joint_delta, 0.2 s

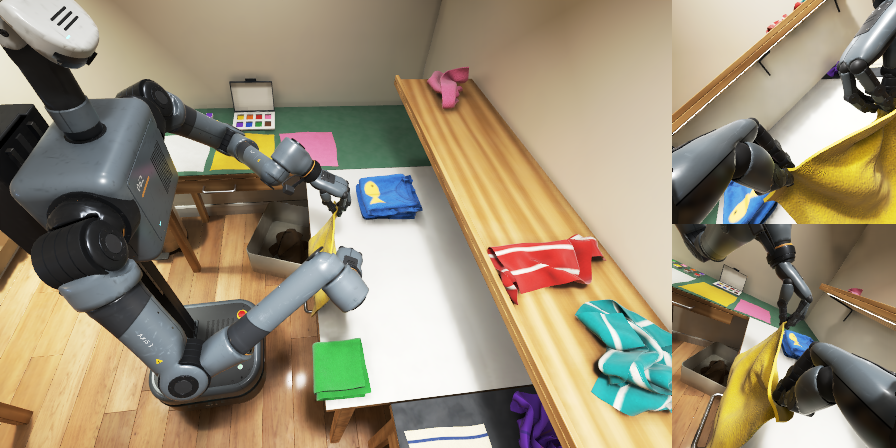R joints 17 28 -8 111 70 -85 -30, 524 -132 976, -8 23 -97, 42 89 17, 0, tips 12 45 123, 23 45 123, 6 57 125, -13 47 121. L joints 28 35 -44 123 13 -80 48, 548 49 1013, 15 -4 -99, -96 25 -16, 0, tips 15 -39 124, 24 -51 125, 6 -53 127, -13 -47 121. Torso joints 721. Base. Camera 414 -575 1721, 13 62 -77, 99 -15 5

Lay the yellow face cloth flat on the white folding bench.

R518494492461489522482501t511536480i498482490m500486494r500500500 L506492497449488551494500t509458477i498524488m500517490r500500500 B500500500
